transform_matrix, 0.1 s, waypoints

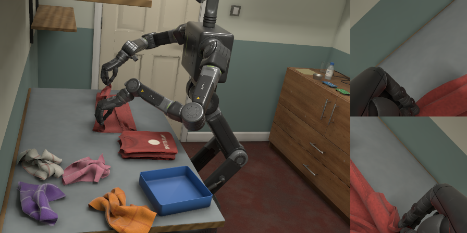R 454 -153 106, 10 5 -99, 92 38 11, 0, tips 14 41 123, 22 50 126, 6 51 126, -13 47 122, -27 49 109. L 500 207 51, 18 0 -98, -98 0 -18, 0, tips 12 -47 122, 21 -47 125, 2 -51 127, -13 -47 121, -28 -49 110. Base. Camera 608 1755 784, -26 -88 -40, -97 22 13
right matrix: -0.378 0.920 0.102 0.454 0.926 0.375 0.047 -0.153 0.005 0.113 -0.994 0.106; gripper: 0.000; thumb: 0.014 0.041 0.123; index: 0.022 0.050 0.126; middle: 0.006 0.051 0.126; ring: -0.013 0.047 0.122; little: -0.027 0.049 0.109
left matrix: -0.001 -0.984 0.176 0.500 -1.000 0.000 -0.003 0.207 0.002 -0.176 -0.984 0.051; gripper: 0.000; thumb: 0.012 -0.047 0.122; index: 0.021 -0.047 0.125; middle: 0.002 -0.051 0.127; ring: -0.013 -0.047 0.121; little: -0.028 -0.049 0.110
base: 0.000 0.000 0.000

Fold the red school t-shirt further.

right matrix: -0.487 0.866 0.114 0.430 0.873 0.481 0.075 -0.154 0.010 0.136 -0.991 0.082; thumb: 0.020 0.075 0.103; index: 0.019 0.027 0.113; middle: 0.005 0.039 0.119; ring: -0.013 0.048 0.122
left matrix: -0.001 -0.981 0.192 0.492 -1.000 0.000 -0.006 0.207 0.006 -0.192 -0.981 0.043; thumb: 0.020 -0.081 0.102; index: 0.018 -0.028 0.114; middle: 0.005 -0.035 0.119; ring: -0.013 -0.047 0.122
